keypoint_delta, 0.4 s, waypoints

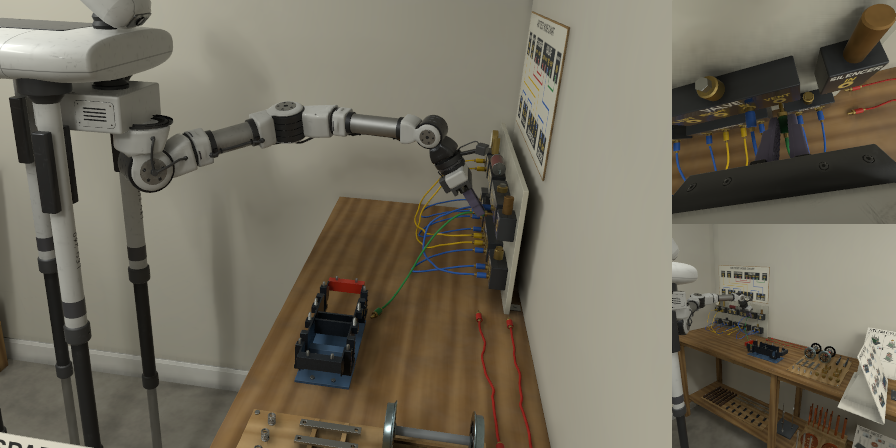R 366 519 1427, 58 81 -10, -18 1 -98, 12. Base. Camera 717, 1 37 93, 100 -4 0

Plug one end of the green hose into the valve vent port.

R520500496500499487505498512 B500500500
